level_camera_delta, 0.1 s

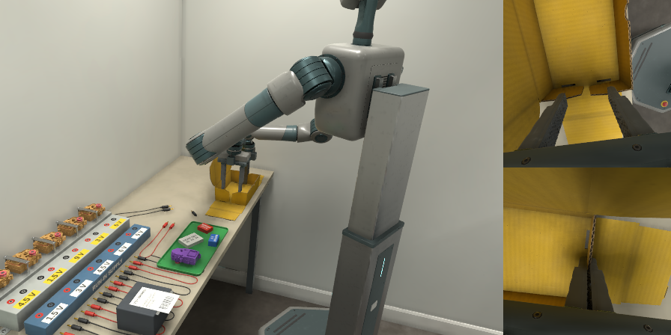R 28 841 1885, 0 100 0, 29 0 96, 2. L -33 777 1666, 0 100 0, 96 0 -27, 66. Base. Camera 860, 3 38 93, 100 -7 0

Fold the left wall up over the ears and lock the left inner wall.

R499511500500500500498 L493485483500481500497 B500500500
